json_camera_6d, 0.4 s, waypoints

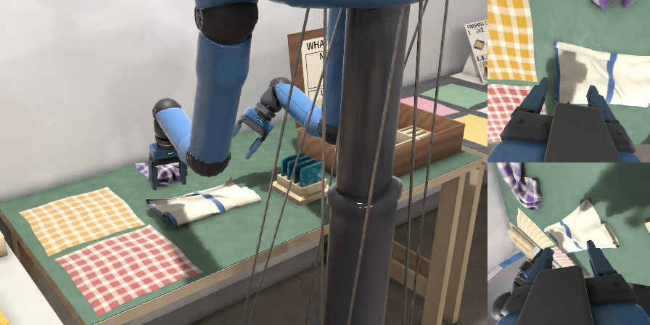R -17 -45 1848, -59 81 7, 80 57 19, 68. L -219 56 1733, -5 87 49, 91 -17 38, 77. Base. Camera 1678, -1 -91 -42
{"right": {"position": [-0.017, -0.045, 1.848], "rotation": [-0.112, -0.170, 0.979, 0.801, 0.568, 0.190], "gripper": 0.068}, "left": {"position": [-0.219, 0.056, 1.733], "rotation": [-0.412, -0.464, 0.784, 0.910, -0.166, 0.380], "gripper": 0.077}, "base": [0.000, 0.000, 0.000]}

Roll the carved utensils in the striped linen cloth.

{"right": {"position": [-0.005, -0.051, 1.843], "rotation": [-0.323, -0.213, 0.922, 0.651, 0.657, 0.380], "gripper": 0.076}, "left": {"position": [-0.203, 0.060, 1.726], "rotation": [-0.662, -0.389, 0.641, 0.748, -0.291, 0.596], "gripper": 0.083}, "base": [0.000, 0.000, 0.000]}
